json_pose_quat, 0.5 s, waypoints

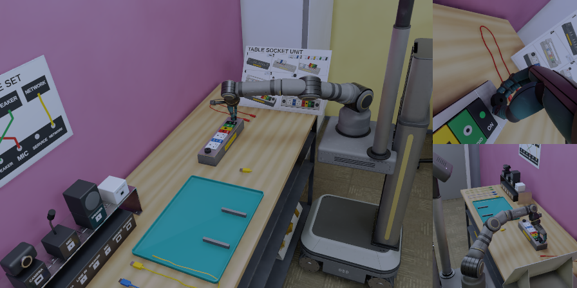R 561 167 66, 0 -1 -100, 24 -97 1, 19, tips 10 23 104, 20 54 105, 6 56 105. Base. Camera -51 1486 900, 40 -73 -56, -90 -42 -10
{"arm": {"position": [0.561, 0.167, 0.066], "rotation": [0.003, 0.993, 0.119, -0.001], "gripper": 0.019, "thumb": [0.010, 0.023, 0.104], "index": [0.020, 0.054, 0.105], "middle": [0.006, 0.056, 0.105]}, "base": [0.000, 0.000, 0.000]}

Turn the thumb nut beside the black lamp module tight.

{"arm": {"position": [0.561, 0.168, 0.066], "rotation": [-0.001, 0.999, 0.033, 0.001], "gripper": 0.004, "thumb": [0.021, 0.050, 0.094], "index": [0.017, 0.041, 0.100], "middle": [0.005, 0.042, 0.099]}}
